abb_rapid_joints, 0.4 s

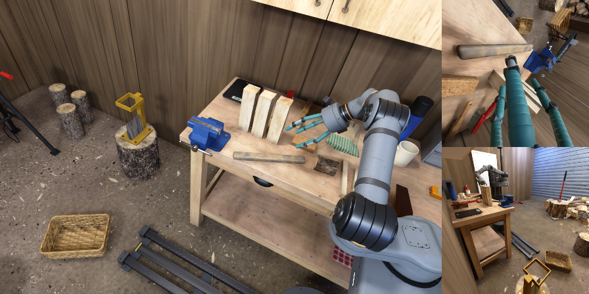R joints -18 104 64 56 18 87 61, 433 -400 1029, 65 15 -75, 9 96 27, 80. Torso joints 864. Base. Camera 396 475 1753, 26 -65 -72, -88 -46 9
MoveAbsJ [-17.7,104.1,64.0,56.3,17.7,87.4,60.8], vmax, fine, tool0;
g_MoveTo 79.9;
Set_torso [864.5];
Set_base [0.0,0.0,0.0];

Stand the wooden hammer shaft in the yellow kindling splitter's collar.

MoveAbsJ [-14.2,95.7,72.8,54.5,18.4,88.6,55.6], vmax, fine, tool0;
